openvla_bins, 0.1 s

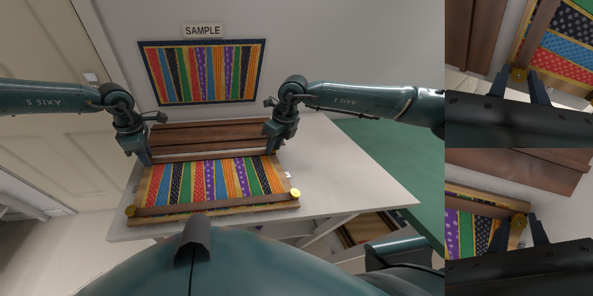R 178 1 523, 0 71 71, 83 -40 39, 33. L -246 34 491, 0 71 71, 26 68 -68, 33. Base. Head -8 45. Camera 416, 0 -71 -71

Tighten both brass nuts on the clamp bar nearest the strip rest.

128 128 128 128 128 128 77 128 128 128 128 128 128 78 128 128 128 128 128
